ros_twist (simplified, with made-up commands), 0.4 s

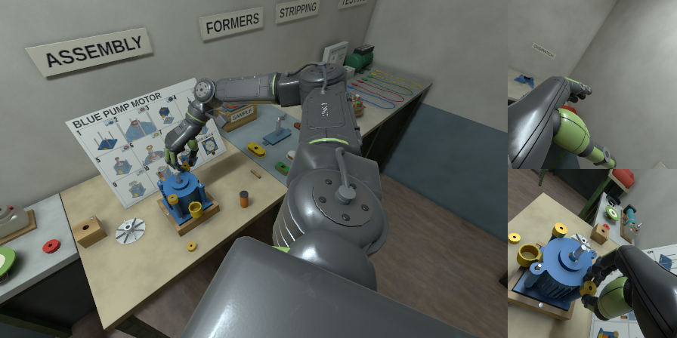R 442 -417 963, 3 7 -100, 50 86 7, 16, tips 13 32 124, 24 62 126, 6 63 125, -10 41 58, -21 40 52. L 432 335 1411, 95 -26 -16, -30 -91 -29, 96, tips 15 12 123, 21 -106 124, 4 -106 125, -13 -107 122, -28 -104 102. Base. Head -65 45. Camera 55 -74 1428, 30 -64 -71, -91 -43 0

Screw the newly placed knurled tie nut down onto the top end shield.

right_twist: {linear: {x: -0.002, y: 0.000, z: -0.001}, angular: {x: -0.01, y: 0.00, z: -1.33}}
right_gripper: {position: 0.001}
right_thumb: {thumb_x: 0.003, thumb_y: 0.000, thumb_z: 0.001}
right_index: {index_x: 0.000, index_y: -0.001, index_z: 0.000}
right_middle: {middle_x: 0.001, middle_y: -0.003, middle_z: -0.001}
right_ring: {ring_x: 0.000, ring_y: 0.003, ring_z: -0.002}
right_little: {little_x: -0.001, little_y: 0.003, little_z: -0.002}
left_twist: {linear: {x: 0.000, y: 0.001, z: 0.000}, angular: {x: 0.00, y: 0.00, z: 0.00}}
left_gripper: {position: 0.096}
left_thumb: {thumb_x: 0.000, thumb_y: 0.000, thumb_z: 0.000}
left_index: {index_x: 0.000, index_y: 0.000, index_z: 0.000}
left_middle: {middle_x: 0.000, middle_y: 0.000, middle_z: 0.000}
left_ring: {ring_x: 0.000, ring_y: 0.000, ring_z: 0.000}
left_little: {little_x: 0.000, little_y: 0.000, little_z: 0.000}
cmd_vel: {linear: {x: 0.000, y: 0.000}, angular: {z: 0.000}}
head: {pan: 0.00, tilt: 0.00}
